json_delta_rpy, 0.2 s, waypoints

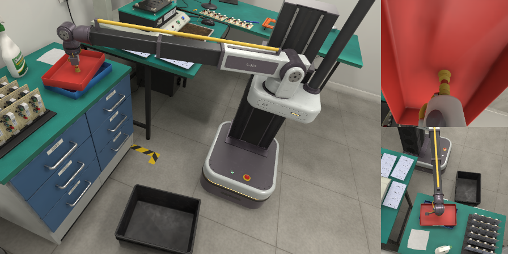R 370 -949 794, 0 0 -100, -64 77 0, 0. Camera 1114 -178 1453, -69 -15 -71, -34 93 13

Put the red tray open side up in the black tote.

{"arm": {"position": {"x": -0.4, "y": -0.4, "z": 3.4}}}
